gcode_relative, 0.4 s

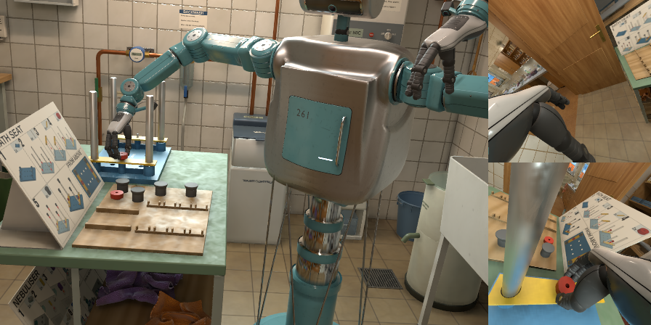R 327 -599 86, -3 17 -99, 98 18 0, 30, tips 15 24 124, 21 69 126, 4 69 125. L 354 360 474, 1 0 -100, -97 26 -1, 96, tips 15 12 123, 21 -106 124, 4 -106 125. Base. Camera 1266 641 610, -75 -58 -33, -63 77 8

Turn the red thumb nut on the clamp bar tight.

T1 G91 G1 X-0.3 Y0.1 Z0.1 A-8.2 B-1.7 C25.7 S32.3
T1 M100 (thumb) -1.5 -17.2 3.8
T1 M100 (index) 0.6 9.6 1.9
T1 M100 (middle) -0.3 7.5 1.6
